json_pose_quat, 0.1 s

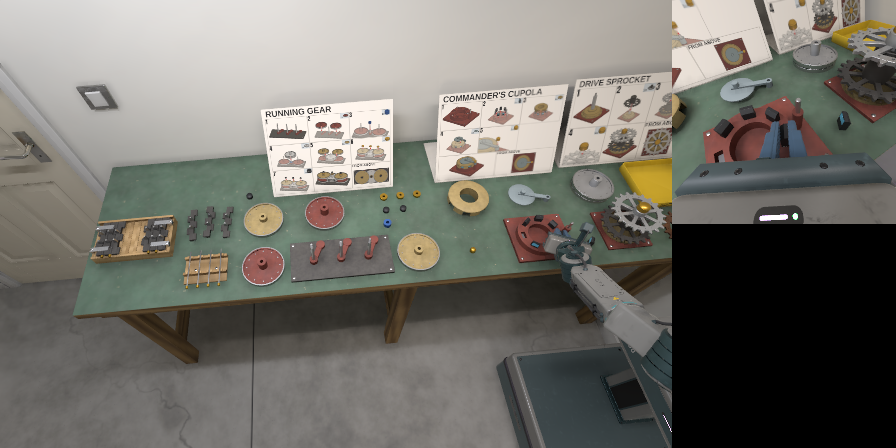R 273 -401 61, -36 -76 -54, -90 43 0, 11. Base. Camera 988 168 1127, -2 -53 -84, -100 9 -3
{"arm": {"position": [0.273, -0.401, 0.061], "rotation": [0.404, 0.470, -0.742, 0.254], "gripper": 0.011}, "base": [0.000, 0.000, 0.000]}

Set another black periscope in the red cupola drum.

{"arm": {"position": [0.273, -0.401, 0.057], "gripper": 0.000}}
